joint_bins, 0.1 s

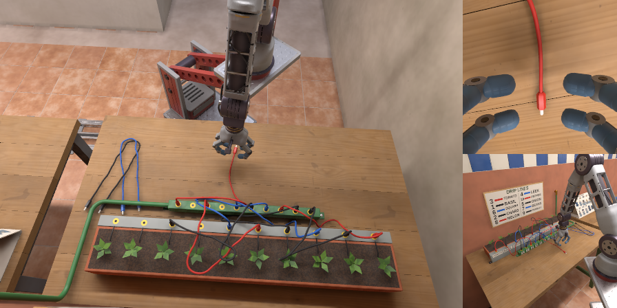R joints 58 28 133 1 16 91, 477 -343 69, 3 -4 -100, -86 -51 0, 40, tips 19 -28 131, 18 28 131, -18 28 131, -18 -28 131. Torso joints 450. Base. Camera 810 -716 939, -33 36 -87, 72 69 1

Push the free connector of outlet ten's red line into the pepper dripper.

129 130 129 131 128 128 79 128 128 128 128 128 128 128 128 128 128 128 128 128 128 128 128
